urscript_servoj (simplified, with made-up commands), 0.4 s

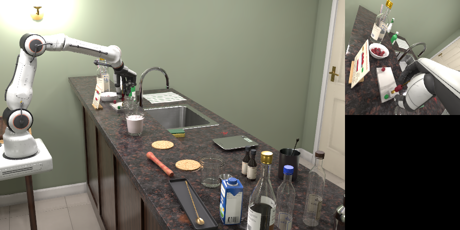R joints -7 10 96 18 52 -66, 659 172 101, 4 3 -100, 74 67 5, 44, tips 21 34 176, 34 99 178, 9 99 178, -14 57 92, -30 55 83. Torso joints 569. Base. Camera -122 -1878 647, 45 84 -29, 88 -47 1
servoj([-0.1149, 0.1792, 1.6699, 0.3180, 0.9049, -1.1559])
rq_move(173)
set_thumb([0.021, 0.034, 0.176])
set_index([0.034, 0.099, 0.178])
set_middle([0.009, 0.099, 0.178])
set_ring([-0.014, 0.057, 0.092])
set_little([-0.030, 0.055, 0.083])
set_torso([0.569])
set_base([0.000, 0.000, 0.0000])

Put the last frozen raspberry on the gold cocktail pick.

servoj([-0.0857, 0.2005, 1.5975, 0.2878, 0.9743, -1.1728])
set_thumb([0.022, 0.034, 0.176])
set_ring([-0.014, 0.058, 0.093])
set_little([-0.030, 0.056, 0.085])
